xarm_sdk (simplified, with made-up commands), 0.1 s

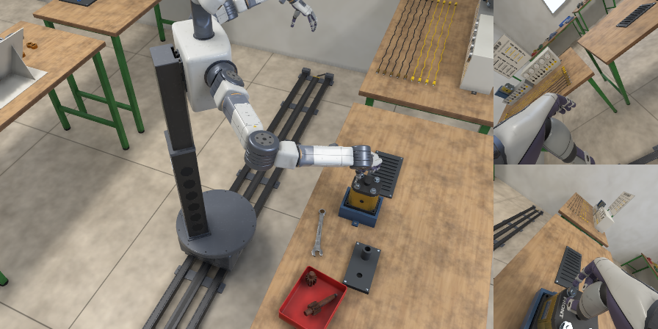R 471 -554 181, 5 3 -100, 79 61 6, 12, tips 15 28 124, 15 66 126, 7 43 74, -10 40 65, -22 39 59. L 645 425 217, 0 0 -100, -76 65 0, 96, tips 15 10 123, 21 -103 125, 4 -104 126, -13 -104 122, -29 -103 103. Base. Camera -216 -1457 1372, 19 66 -73, 95 -30 -3
right.set_servo_cartesian([471.3, -554.0, 181.3, 176.7, 0.1, 127.6])
right.set_gripper_position(105)
right.move_thumb(15.0, 27.8, 124.1)
right.move_index(14.9, 66.3, 125.7)
right.move_middle(6.5, 43.1, 73.7)
right.move_ring(-9.9, 40.2, 65.5)
right.move_little(-21.7, 38.7, 59.4)
left.set_servo_cartesian([644.9, 425.0, 217.3, -179.8, 0.2, -130.7])
left.set_gripper_position(850)
left.move_thumb(14.9, 9.8, 123.4)
left.move_index(20.8, -103.3, 124.9)
left.move_middle(3.9, -104.4, 125.7)
left.move_ring(-12.6, -103.7, 122.1)
left.move_little(-28.5, -102.6, 103.3)
base.move(0.0, 0.0, 0.0)

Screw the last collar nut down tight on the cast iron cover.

right.set_servo_cartesian([472.5, -553.3, 180.6, 175.9, -0.1, 151.0])
right.move_thumb(14.9, 28.5, 124.2)
right.move_index(15.3, 65.4, 125.7)
right.move_middle(5.7, 43.1, 73.9)
right.move_ring(-9.9, 40.2, 65.0)
right.move_little(-21.3, 38.8, 58.8)
left.set_servo_cartesian([645.5, 424.8, 217.0, -179.8, 0.2, -130.7])
left.move_thumb(14.9, 9.9, 123.4)
left.move_index(20.7, -103.3, 124.9)
left.move_middle(3.9, -104.5, 125.6)
left.move_ring(-12.5, -103.8, 122.1)
left.move_little(-28.4, -102.7, 103.3)
